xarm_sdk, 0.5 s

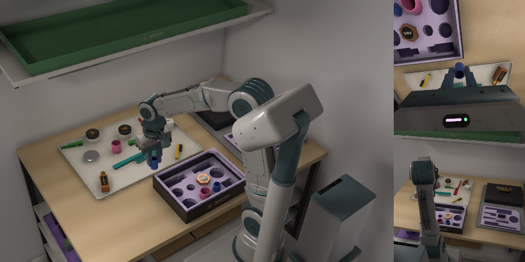R 460 130 111, 1 0 -100, 5 100 0, 25. Base. Camera -473 721 1145, 60 -49 -63, -61 -79 4
arm.set_servo_cartesian([459.8, 129.8, 110.9, -179.9, 0.3, 177.4])
arm.set_gripper_position(196)
base.move(0.0, 0.0, 0.0)

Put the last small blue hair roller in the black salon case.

arm.set_servo_cartesian([379.1, 66.9, 85.4, -179.8, 0.3, 178.8])
arm.set_gripper_position(0)
